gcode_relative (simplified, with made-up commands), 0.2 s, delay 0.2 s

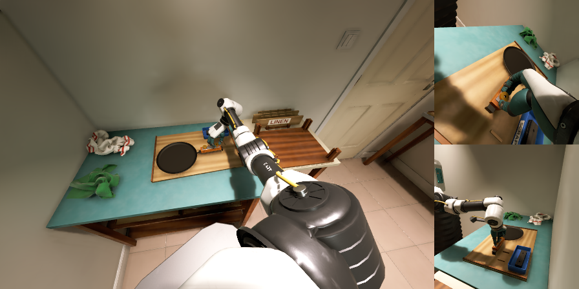R 507 -408 874, 0 0 -100, 19 98 0, 18, tips 16 29 124, 24 63 124, 6 63 124, -9 41 58, -21 40 52. Base. Head -38 47. Camera 61 -56 1493, 53 -42 -74, -62 -79 1

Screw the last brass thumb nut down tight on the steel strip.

G91 G1 X-0.1 Y-0.5 Z0.1 A-0.2 B0.2 C-17.4 S2.5
M100 (ring) -0.4 1.4 -0.8
